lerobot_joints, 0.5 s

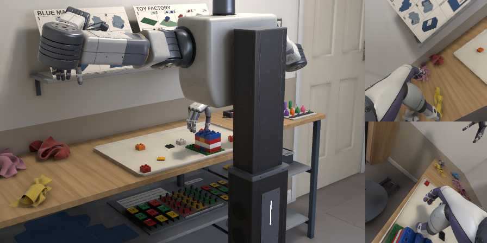R joints 50 62 -81 117 99 -44 -57, 363 -141 125, -1 13 -99, -7 99 13, 57, tips 15 10 125, 23 82 126, 6 82 125, -10 40 66, -21 39 60. L joints 67 106 -51 137 85 -66 37, 379 380 398, 0 0 -100, -100 0 0, 96, tips 15 12 123, 21 -106 124, 4 -106 125, -13 -107 122, -28 -104 102. Torso joints 785. Base. Camera -1052 956 658, 78 -56 -27, -59 -81 -3
{"right_j1.pos": 50.1, "right_j2.pos": 62.3, "right_j3.pos": -80.9, "right_j4.pos": 117.2, "right_j5.pos": 98.6, "right_j6.pos": -43.7, "right_j7.pos": -56.7, "right_grip.pos": 59, "right_thumb_x.pos": 14.7, "right_thumb_y.pos": 10.2, "right_thumb_z.pos": 124.8, "right_index_x.pos": 23.3, "right_index_y.pos": 82.3, "right_index_z.pos": 125.6, "right_middle_x.pos": 5.9, "right_middle_y.pos": 82.1, "right_middle_z.pos": 125.4, "right_ring_x.pos": -9.6, "right_ring_y.pos": 39.9, "right_ring_z.pos": 65.9, "right_little_x.pos": -21.4, "right_little_y.pos": 38.8, "right_little_z.pos": 59.9, "left_j1.pos": 66.8, "left_j2.pos": 106.3, "left_j3.pos": -50.7, "left_j4.pos": 136.9, "left_j5.pos": 85.3, "left_j6.pos": -66.3, "left_j7.pos": 37.2, "left_grip.pos": 100, "left_thumb_x.pos": 15.0, "left_thumb_y.pos": 12.0, "left_thumb_z.pos": 123.1, "left_index_x.pos": 21.1, "left_index_y.pos": -105.7, "left_index_z.pos": 124.2, "left_middle_x.pos": 4.0, "left_middle_y.pos": -106.2, "left_middle_z.pos": 125.3, "left_ring_x.pos": -12.6, "left_ring_y.pos": -106.9, "left_ring_z.pos": 121.5, "left_little_x.pos": -28.2, "left_little_y.pos": -104.4, "left_little_z.pos": 102.2, "t1.pos": 785.2, "forward.pos": 0.0, "left.pos": 0.0, "turn_left.pos": 0.0}

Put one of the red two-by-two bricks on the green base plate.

{"right_j1.pos": 54.2, "right_j2.pos": 42.6, "right_j3.pos": -85.2, "right_j4.pos": 117.6, "right_j5.pos": 72.3, "right_j6.pos": -45.6, "right_j7.pos": -22.4, "right_grip.pos": 38, "right_thumb_x.pos": 15.3, "right_thumb_y.pos": 21.4, "right_thumb_z.pos": 123.3, "right_index_x.pos": 23.3, "right_index_y.pos": 74.9, "right_index_z.pos": 125.2, "right_middle_x.pos": 5.9, "right_middle_y.pos": 76.3, "right_middle_z.pos": 124.4, "right_ring_x.pos": -9.6, "right_ring_y.pos": 40.4, "right_ring_z.pos": 64.9, "right_little_x.pos": -21.4, "right_little_y.pos": 39.2, "right_little_z.pos": 58.9, "left_j1.pos": 66.8, "left_j2.pos": 106.2, "left_j3.pos": -50.7, "left_j4.pos": 136.8, "left_j5.pos": 85.4, "left_j6.pos": -66.3, "left_j7.pos": 37.1, "left_grip.pos": 100, "left_thumb_x.pos": 15.0, "left_thumb_y.pos": 12.0, "left_thumb_z.pos": 123.1, "left_index_x.pos": 21.1, "left_index_y.pos": -105.6, "left_index_z.pos": 124.2, "left_middle_x.pos": 4.0, "left_middle_y.pos": -106.2, "left_middle_z.pos": 125.3, "left_ring_x.pos": -12.6, "left_ring_y.pos": -106.9, "left_ring_z.pos": 121.5, "left_little_x.pos": -28.2, "left_little_y.pos": -104.4, "left_little_z.pos": 102.2, "t1.pos": 784.3, "forward.pos": 0.0, "left.pos": -0.1, "turn_left.pos": 0.0}
